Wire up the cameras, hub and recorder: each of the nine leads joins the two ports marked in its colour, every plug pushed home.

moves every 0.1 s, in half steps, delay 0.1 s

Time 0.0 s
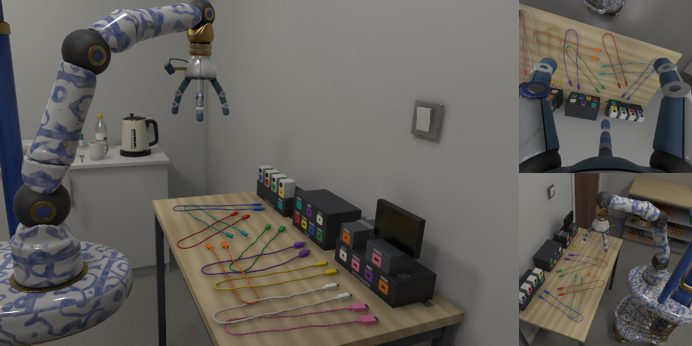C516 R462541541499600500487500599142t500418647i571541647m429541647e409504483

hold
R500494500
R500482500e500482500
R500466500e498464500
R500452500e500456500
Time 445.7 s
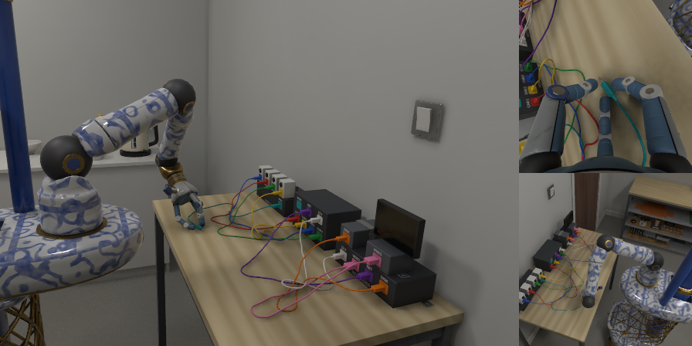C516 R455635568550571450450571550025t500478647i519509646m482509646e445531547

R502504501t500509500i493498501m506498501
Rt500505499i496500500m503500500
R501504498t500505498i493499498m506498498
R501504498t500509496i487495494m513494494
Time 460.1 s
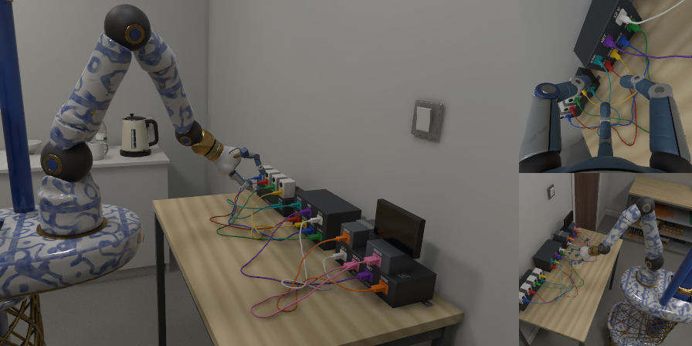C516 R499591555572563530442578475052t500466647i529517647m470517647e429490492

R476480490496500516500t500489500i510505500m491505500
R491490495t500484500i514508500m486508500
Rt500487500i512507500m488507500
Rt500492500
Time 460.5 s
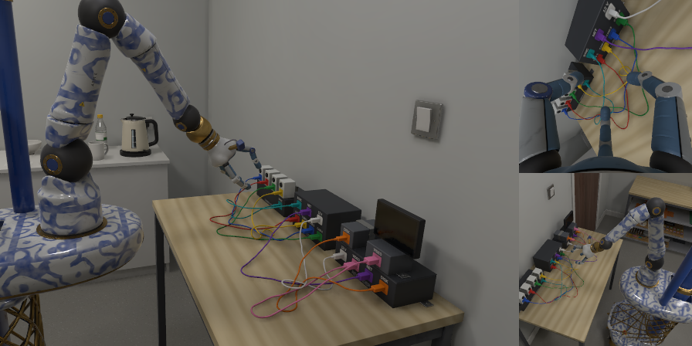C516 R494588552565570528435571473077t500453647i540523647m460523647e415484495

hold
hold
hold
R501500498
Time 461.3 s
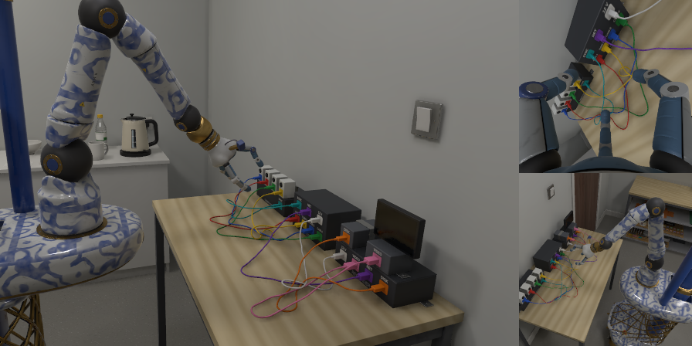C516 R495589552565570528435571473088t500448647i545526647m455526647e415484495

done
